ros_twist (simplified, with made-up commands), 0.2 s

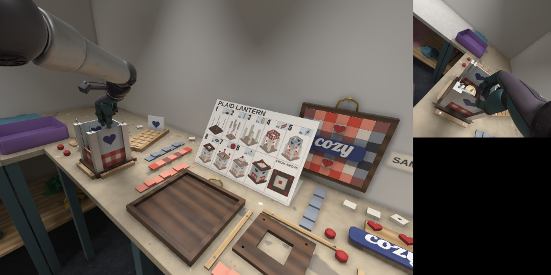R 479 85 200, -1 12 -99, -8 99 12, 12, tips 15 33 125, 23 60 125, 6 60 125, -10 40 66, -21 39 60. Base. Camera 239 -646 466, 67 62 -41, 69 -72 4

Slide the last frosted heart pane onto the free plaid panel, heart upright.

twist: {linear: {x: 0.003, y: -0.001, z: 0.027}, angular: {x: 0.00, y: 0.00, z: 0.00}}
gripper: {position: 0.012}
thumb: {thumb_x: 0.000, thumb_y: 0.000, thumb_z: 0.000}
index: {index_x: 0.000, index_y: 0.000, index_z: 0.000}
middle: {middle_x: 0.000, middle_y: 0.000, middle_z: 0.000}
ring: {ring_x: 0.000, ring_y: 0.000, ring_z: 0.000}
little: {little_x: 0.000, little_y: 0.000, little_z: 0.000}
cmd_vel: {linear: {x: 0.000, y: 0.000}, angular: {z: 0.00}}
